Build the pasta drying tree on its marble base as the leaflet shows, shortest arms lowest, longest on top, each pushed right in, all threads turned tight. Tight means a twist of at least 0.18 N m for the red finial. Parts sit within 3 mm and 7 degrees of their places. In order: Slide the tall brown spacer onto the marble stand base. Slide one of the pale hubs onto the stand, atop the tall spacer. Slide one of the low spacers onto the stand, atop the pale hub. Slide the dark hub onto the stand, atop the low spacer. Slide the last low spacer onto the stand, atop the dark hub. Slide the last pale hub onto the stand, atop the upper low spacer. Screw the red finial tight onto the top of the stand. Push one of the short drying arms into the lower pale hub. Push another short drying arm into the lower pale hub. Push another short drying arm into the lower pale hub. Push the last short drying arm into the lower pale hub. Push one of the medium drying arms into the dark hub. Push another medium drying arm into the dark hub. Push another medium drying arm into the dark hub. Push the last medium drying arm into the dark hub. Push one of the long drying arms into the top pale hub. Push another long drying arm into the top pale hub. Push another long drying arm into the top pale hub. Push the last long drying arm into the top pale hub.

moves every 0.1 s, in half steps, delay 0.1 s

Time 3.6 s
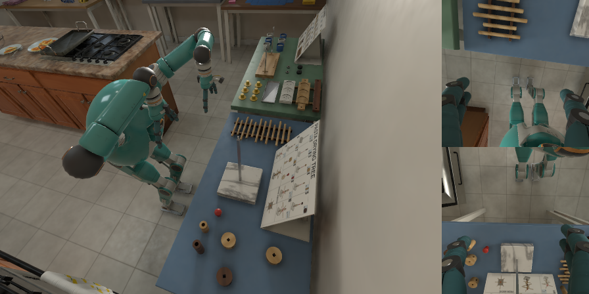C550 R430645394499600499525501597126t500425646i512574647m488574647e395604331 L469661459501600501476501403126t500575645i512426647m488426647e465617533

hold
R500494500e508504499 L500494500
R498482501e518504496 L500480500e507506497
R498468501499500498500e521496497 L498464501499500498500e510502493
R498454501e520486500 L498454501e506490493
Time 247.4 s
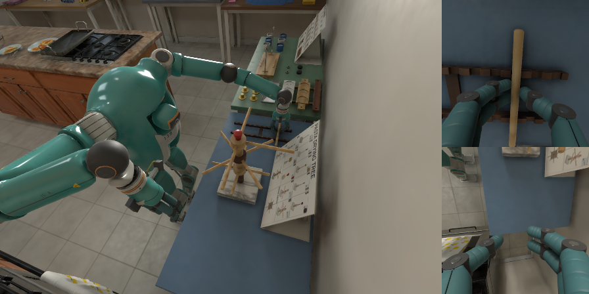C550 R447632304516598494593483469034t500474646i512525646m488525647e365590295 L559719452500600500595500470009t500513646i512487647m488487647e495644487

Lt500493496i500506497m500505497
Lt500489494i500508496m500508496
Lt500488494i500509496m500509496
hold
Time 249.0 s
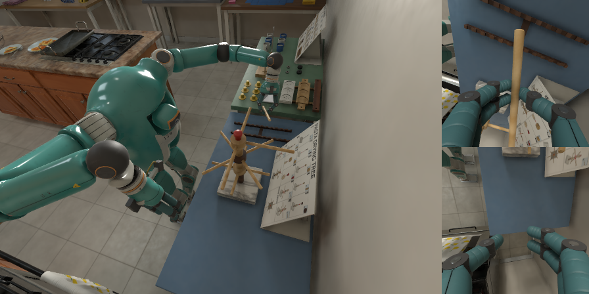C550 R447632304516598495593483469034t500474646i512525646m488525647e365590295 L536674447482591462598519498006t500512645i512489647m488488646e490631517

L431402473472474533500
L431408468474476536500
L430410462475476538500
L428414454478476539500
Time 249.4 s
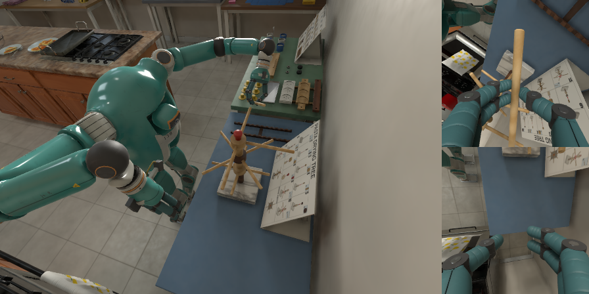C550 R447632304516598495593483469034t500474646i512525646m488525647e365590295 L521653440472576441590542511006t500512645i512489647m488488646e486628525

L426420446480474543500e490504515
L425430440480476544500
L421442433483478545500
L418458426488476545500
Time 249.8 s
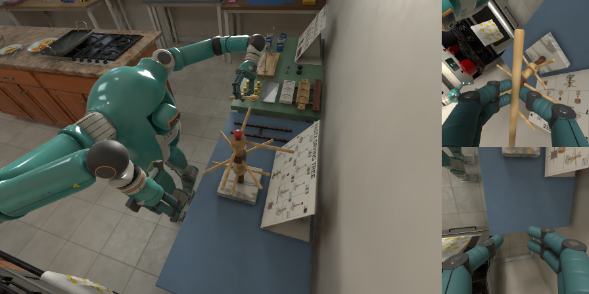C550 R447632304516598494593483469034t500474646i512525646m488525647e365590295 L505636428464556426570569518006t500512645i512489647m488488646e483627529

L415476421489476544500
L410496419489476544500
L409516422492478540500
L411534425495478537500
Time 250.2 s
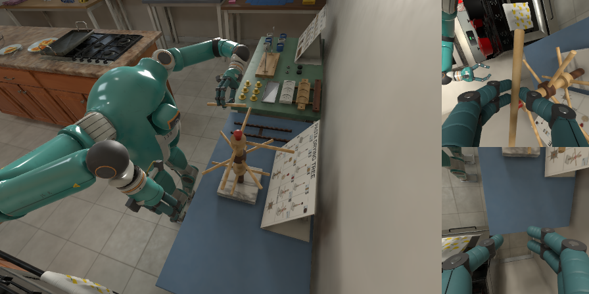C550 R447632304516599494594483469034t500474646i512525646m488525647e365590295 L486632411463539416540589523006t500512645i512489647m488488646e483630529

L412544427495478534500
L419548432495480530500
L432548436495484525500e524500460
L459536447498490517500e524498456
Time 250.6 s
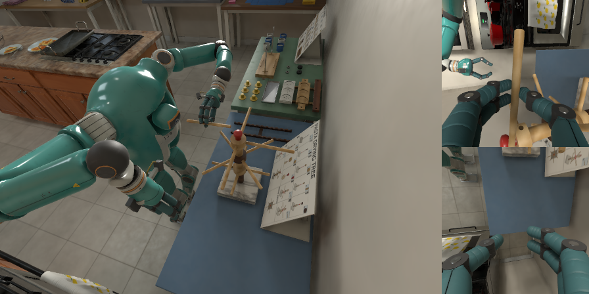C550 R447632304516598494594483469034t500474646i512525646m488525647e365590295 L468641395468528410514596525006t500512645i512489647m488488646e486632524

L485522458499496507500
L499510476
hold
hold
